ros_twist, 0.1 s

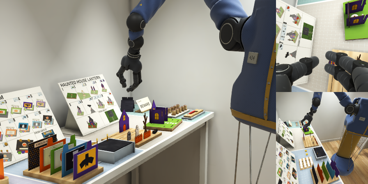R 338 -791 236, -3 -48 -87, -61 70 -36, 12, tips 0 -18 176, 15 17 178, -15 17 178. Base. Camera 1142 1127 551, -40 -90 -17, -91 41 0

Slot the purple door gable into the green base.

twist: {linear: {x: 0.031, y: 0.005, z: -0.041}, angular: {x: 0.15, y: 0.54, z: -0.18}}
gripper: {position: 0.012}
thumb: {thumb_x: 0.000, thumb_y: 0.000, thumb_z: 0.000}
index: {index_x: 0.000, index_y: 0.000, index_z: 0.000}
middle: {middle_x: 0.000, middle_y: 0.000, middle_z: 0.000}
cmd_vel: {linear: {x: 0.000, y: 0.000}, angular: {z: 0.00}}
